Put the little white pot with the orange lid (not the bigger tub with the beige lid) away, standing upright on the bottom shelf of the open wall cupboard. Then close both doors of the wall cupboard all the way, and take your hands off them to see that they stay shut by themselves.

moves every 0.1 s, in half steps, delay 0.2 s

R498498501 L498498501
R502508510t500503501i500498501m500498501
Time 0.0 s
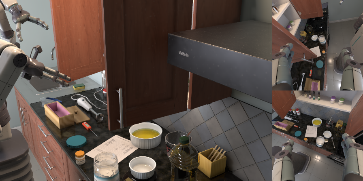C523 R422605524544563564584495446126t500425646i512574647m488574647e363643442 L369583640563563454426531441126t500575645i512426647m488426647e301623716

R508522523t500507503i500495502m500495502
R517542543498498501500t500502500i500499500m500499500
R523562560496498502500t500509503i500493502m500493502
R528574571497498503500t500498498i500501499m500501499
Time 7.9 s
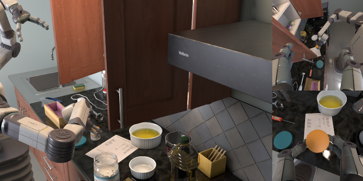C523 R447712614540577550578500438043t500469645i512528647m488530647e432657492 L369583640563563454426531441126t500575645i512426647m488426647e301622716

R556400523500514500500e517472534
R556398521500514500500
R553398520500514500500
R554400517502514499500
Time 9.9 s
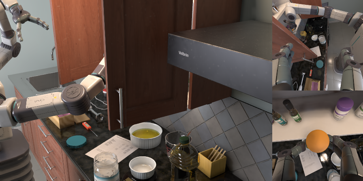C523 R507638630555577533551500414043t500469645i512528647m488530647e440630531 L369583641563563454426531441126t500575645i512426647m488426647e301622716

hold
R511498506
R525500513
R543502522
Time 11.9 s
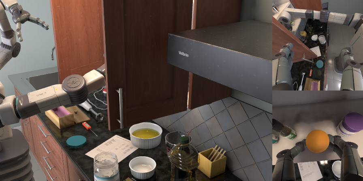C523 R526643639555577533551500414054t500464646i512534647m488535647e436627551 L369583641563563454426531441126t500575645i512426647m488426647e301622716

hold
Rm500501500
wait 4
R496496495
R495496494
hold
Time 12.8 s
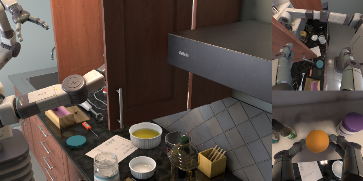C523 R526643639555577533551500414064t500459646i512540647m488540647e436627551 L369583640563563454426531441126t500575645i512426647m488426647e301622716

R497498497
hold
R494496496 Lt500497500i500503500m500503500
R479492488 Lt500494502i500505502m500505502
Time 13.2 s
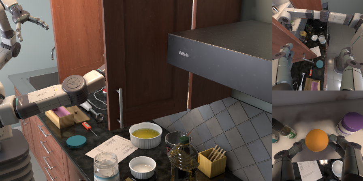C523 R526643639555577533551500414064t500459646i512540647m488540647e436627551 L369583640563563454426531441126t500575645i512426647m488426647e301622716

R460488474 Lt500498500i500502500m500502500
R436482456 Lt500497501i500502501m500502501
R416476446 Lt500489503i500509502m500509502
R401474437 Lt500497499i500503499m500503499
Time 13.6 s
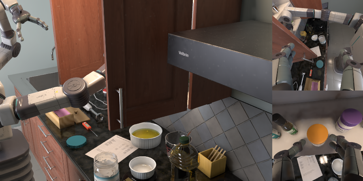C523 R519641635556576533551500414064t500459646i512540647m488540647e438629541 L369583641563563454426531441124t500571646i512430647m488430647e301622716

R399474436t500501500
R405472431 Lt500502497i500500498m500500498
R409466425500498500500i500499500m500499500 Lt500498499i500503499m500503499
R418462416500496500500 Lt500496500i500504500m500504500
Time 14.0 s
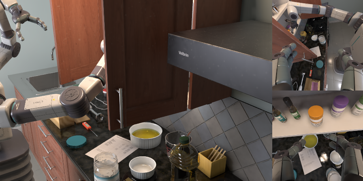C523 R499637622556576533551500414063t500459646i512540647m488540647e440631522 L369583640563563454426531441116t500567646i512434647m488434647e301622716

R427460412 Lt500496501
R434456407501496502500t500504500i500497500m500497500 Lt500487502i500510502m500510502
R435454404500496500500t500502500i500498500m500498500 Lt500497500i500505500m500505500
R437454404500496500500t500504500i500497500m500497500
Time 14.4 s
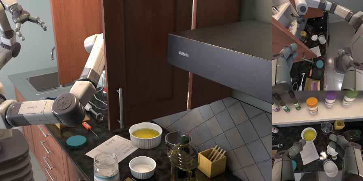C523 R484629605556575535553500415061t500460646i512539647m488539647e436631504 L369583640563563454426531441104t500560646i512439647m488439647e301622716

R437452404502496499500t500501500i500499500m500499500 Lt500502499i500502499m500502499
R439452403502496499500 Lt500499499i500503499m500503499
R439454405500494500500i500499500m500499500 Lt500496500i500504500m500504500
R440454406500494500500 Lt500496500i500504500m500504500
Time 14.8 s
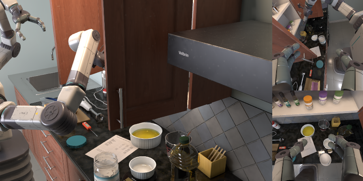C523 R471621586556574538555501417057t500463646i512537647m488537647e430631488 L369583640563563454426531441097t500559646i512445647m488445647e301622716

R439452405502496499500t500501500 Lt500496500i500505500m500505500
R441454404502496499500i500499500m500499500 Lt500497500i500505500m500505500
R446456399502496499500t500502500i500498500m500498500 Lt500494500i500505500m500505500
R451456397501494497500t500504499i500497499m500497499 Lt500497500i500504500m500504500
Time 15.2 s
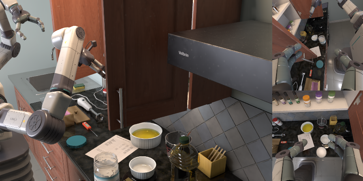C523 R460612566555573540558501418056t500463646i512536647m488536647e421632474 L369583640563563454426531441087t500554646i512450647m488450647e301622716

R458458396t500502500i500498500m500498500 Lt500495500i500505500m500505500
R467458392500494500500t500503500i500497500m500498500 Lt500497500i500505500m500505500
R477460392502494499500t500507499i500495500m500495500 Lt500494500i500505500m500505500
R491462388501494497500t500502500i500499500m500499500 Lt500497500i500504500m500504500
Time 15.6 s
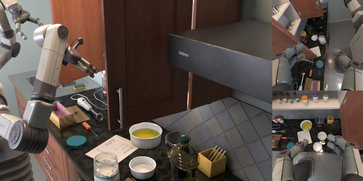C523 R451604545555572543561501421050t500466646i512533647m488534647e411635463 L369583640563563454426531441076t500549646i512456647m488456647e301622716

R504468388501494497500t500506499i500495499m500495499 Lt500495500i500505500m500505500
R524474393501492497500t500499500i500499500m500499500 Lt500497500
R544480394501492497500t500500501i500499500m500498500e476514480 Lt500495500i500505500m500505500
R563486406501494497500t500498501 Lt500495500i500504500m500504500
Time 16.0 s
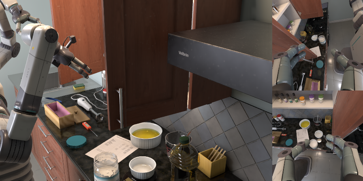C523 R452598522554570547565501424041t500471645i512529646m488530646e400638455 L369583640563563454426531441066t500544646i512461647m488461647e301622716

R575492413501494497500t500501500i500498500m500498500 L498500505t500495500i500505500m500505500
R584498425501492497500t500504499m500498500 L504512518498494501500t500495500i500504500m500504500
R589498434501492497500t500502500 L509526535495486502500t500495500i500505500m500505500
R598500445501488497500t500502500i500499500 L517546556493476503500t500495500i500505500m500505500
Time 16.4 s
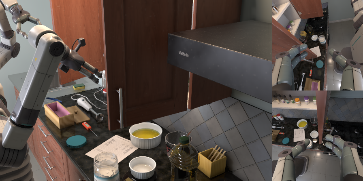C523 R467596503552569551569501428040t500471645i512528646m488528646e399639454 L369584641563563455426531440056t500538646i512466647m488466647e300623717

R604502458501484497500t500506499i500495499m500495499 L522560573491468504500t500495500i500505500m500505500
R607506489500480496500t500501500i500499500m500499500 L528568582489464505500t500495500i500504500m500504500
R607508518502476495500t500505499i500496500m500496500 L532570586487464506500t500495500i500504500m500504500
R598510552502472495500t500497501i500501501m500501501 L536574585488464508500t500497500i500502500m500502500
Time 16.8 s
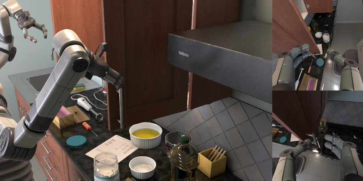C523 R486597494547568556576502435033t500475645i512526646m488526646e406636459 L374593652569562463437525427046t500533646i512470647m488470647e293629719

R582510575501472497500 L537574582488466508500t500490497i500508498m500508498
R551508589499476498500 L541574576485468507500t500497500i500501500m500501500
R521504589501484497500e525492531 L547576571485470507500t500494499i500504499m500504499
R492500574501492497500 L557576558486472508500t500502501i500498501m500498501
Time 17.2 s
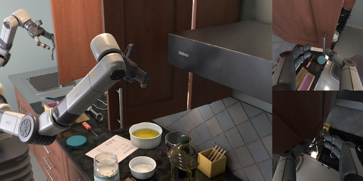C523 R506601508535567566588501453036t500473646i512526647m488526647e421630475 L384611671573563476458513410031t500525644i512476646m488476646e279640720

R473496556 L565572541488474508500
R466496551502502499500 L577568520489474505500
R465496559502504499500 L585566503493474503500e557518500
R463498574500508500500t500499500 L577544485495482502500t500501500i500499500m500499500
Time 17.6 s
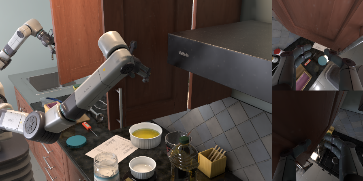C523 R504601520533566567590500456035t500474646i512526647m488526647e422631475 L396625681574565482474504404034t500526645i512475647m488475647e280644720

R460496586500508500500 L564520471498488501500
R459496598500510500500 L550506464
R464496604502512499500 L544500461499496498500
R473496606502514499500 L548496456499496498500
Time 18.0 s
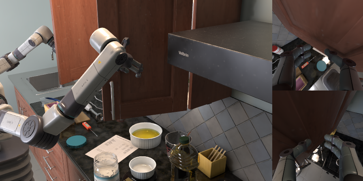C523 R497601538538566565587500450035t500474645i512526647m488526647e420634473 L413633676574567489485500401035t500526645i512474647m488474647e297647719

R484496606502516499500 L561496451500494500500
R495496605502516499500 L576498446502490499500
R503498604502516499500 L586498448502488499500t500502501
R512498604500518500500 L593498454500486500500e596478459
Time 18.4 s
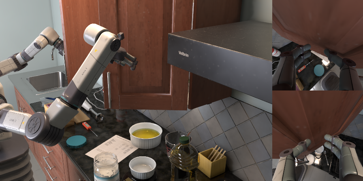C523 R494601560545565561581500441036t500473645i512526647m488526647e425633479 L425633667574567492490500401035t500526645i512474647m488474647e313646715

R517496606499518498500e532474567 L597498463500484500500
R526496600501518497500e529470568 L598498478500482500500
R529490599501518497500e527470574 L598492484499482498500
R536498589502520499500 L594498495499482498500
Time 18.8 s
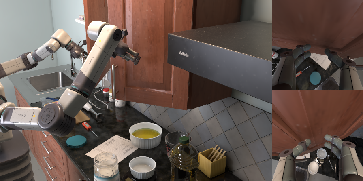C523 R498601580552565555573500431036t500473645i512526647m488526647e431628492 L446633659574567500500500400037t500528646i512474647m488474647e332641706

R538498579502518499500 L589498502501482497500t500499500
R540498570501516497500 L580498508502482499500
R541496561501516497500 L571496512500484500500
R536496550501514497500 L558494516499486498500
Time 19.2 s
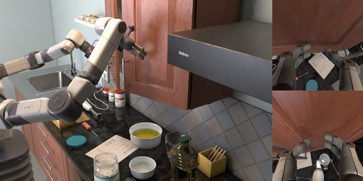C523 R508601597559565549564500423036t500473645i512526647m488526647e436624507 L465634658573567510513500401036t500527646i512474647m488474647e346637694

R533496544499514498500 L550494519501488497500
R528494533499512498500 L539498518502490499500
R521494528502508499500 L531498515500492500500
R511496515502504499500 L515496509
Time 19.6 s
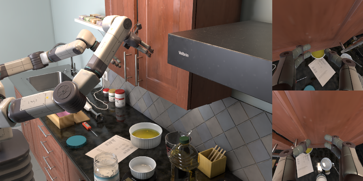C523 R515601605563565543557500418036t500473645i512526647m488526647e437620516 L476633661572568515520500402036t500527646i512474647m488474647e352635687

L502496504499498498500
R496496500499502498500
hold
hold
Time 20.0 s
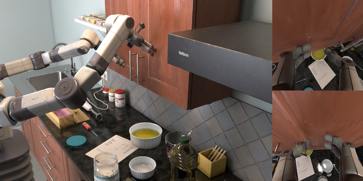C523 R518601608564564541554500416036t500473645i512526647m488526647e437619521 L479633662572568517523500403036t500527646i512474647m488474647e355634683

hold
hold
R495498502 L496496502
R495498504 L494494501
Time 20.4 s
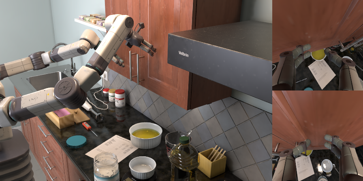C523 R518601608565564541554500416036t500473645i512526647m488526647e437619521 L479633663572567517523500403036t500527646i512474647m488474647e355634683

hold
R495496502
hold
hold
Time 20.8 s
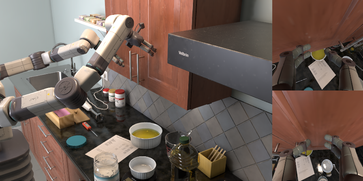C523 R518601608565564541554500416036t500473645i512526647m488526647e437619521 L479633663572567517523500403036t500527646i512474647m488474647e354634683

R481498491t500498500i500502500m500502500 L480498494t500502500i500498500m500498500e492496510
R464498479t500497500 L461500487
R442500465t500495500i500505500m500505500 L437500476t500506500i500495500m500495500
R425498455t500498500i500502500m500502500 L419502466t500502500i500498500m500498500
R415502448t500494500i500507500m500507500 L408502461t500506500i500494500m500494500
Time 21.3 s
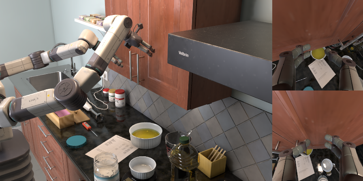C523 R514602606565564541554500416040t500471646i512528647m488528647e437621515 L475634661572567517524500403039t500528646i512472647m488472647e351634688

R412502445t500498500i500502500m500502500 L405504460t500502500i500498500m500498500e470512536
R414504446t500493500i500507500m500507500 L408504462t500507500i500493500m500493500
R421504452t500498500i500502500m500502500 L415504466t500502500i500498500m500498500
R441502465t500493500i500507500m500507500 L434504475t500507500i500493500m500493500
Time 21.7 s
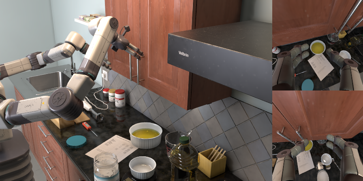C523 R497602595565563541554500416049t500466646i512533647m488532647e434624501 L457634653572567517523500403048t500533646i512468647m488468647e344638696

R459500477t500494500i500506500m500506500 L455502483t500506500i500494500m500494500
R477500488 L476500491
L489498496i500497500m500497500
hold
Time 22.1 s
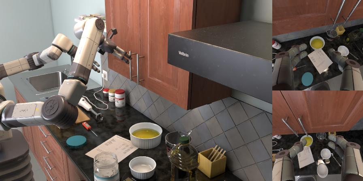C523 R486603588565564541554500416063t500459646i512539647m488539647e432626494 L445635648572567517523500403062t500540646i512461647m488461647e341640699

R496496502
hold
hold
R494494501
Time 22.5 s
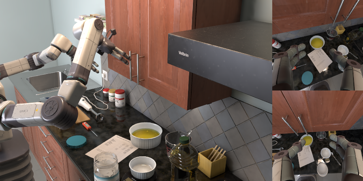C523 R486604588565564541554500416065t500458646i512541647m488540647e432626494 L445635648572567517523500403065t500542646i512459647m488459647e342639699

R494494501 L494496501
hold
L496496500
hold
